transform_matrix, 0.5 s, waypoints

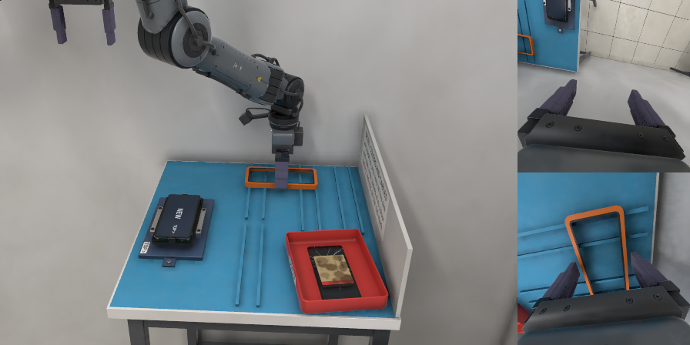R 388 -489 28, 0 0 -100, 100 0 0, 94. L 387 -65 340, 0 0 -100, 0 100 0, 94. Base. Camera -737 -472 655, 87 3 -49, 4 -100 2
right matrix: -0.001 1.000 0.002 0.388 1.000 0.001 0.002 -0.489 0.002 0.002 -1.000 0.028; gripper: 0.094
left matrix: -1.000 0.000 0.000 0.387 0.000 1.000 0.000 -0.065 0.000 0.000 -1.000 0.340; gripper: 0.094
base: 0.000 0.000 0.000

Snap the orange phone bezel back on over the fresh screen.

right matrix: -0.001 1.000 0.003 0.388 1.000 0.001 0.002 -0.489 0.002 0.003 -1.000 0.023; gripper: 0.073
left matrix: -1.000 0.000 0.000 0.387 0.000 1.000 0.000 -0.065 0.000 0.000 -1.000 0.339
